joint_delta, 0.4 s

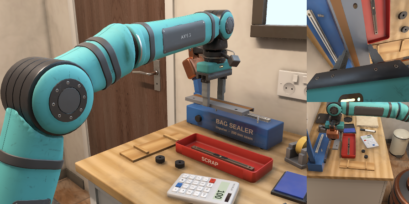R joints -26 19 67 0 94 -81, 765 343 139, -1 0 -100, -96 -29 1, 57. Base. Camera 246 -423 417, 37 88 -29, 92 -39 -4

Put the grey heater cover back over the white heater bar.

R516609344499542488490 B500500500
